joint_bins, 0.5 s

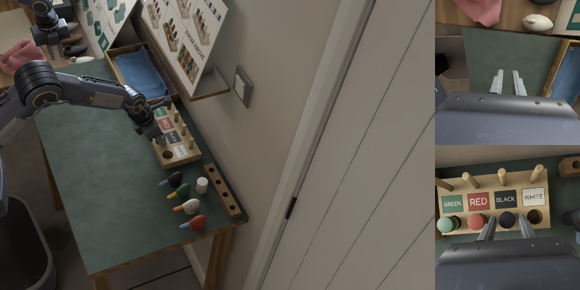R joints -9 43 -14 85 -23 29 20, 633 -229 51, 42 -4 -91, -10 -100 0, 46. L joints -6 21 6 102 -27 58 -70, 458 180 131, 9 -1 -100, 99 -9 9, 18. Torso joints 446. Base. Camera 93 -1202 1362, 40 50 -76, 85 -52 11

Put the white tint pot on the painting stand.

126 123 128 130 128 131 128 107 128 128 128 128 128 128 128 42 128 128 128 128
